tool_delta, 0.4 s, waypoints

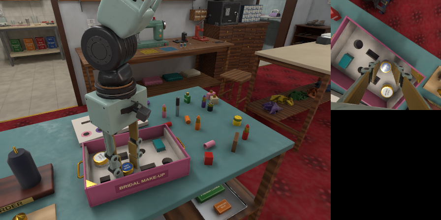R -113 424 405, -1 100 0, -62 0 -78, 48. Camera 478, 0 50 86, 100 0 0

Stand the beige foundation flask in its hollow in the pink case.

R500498477500501499500
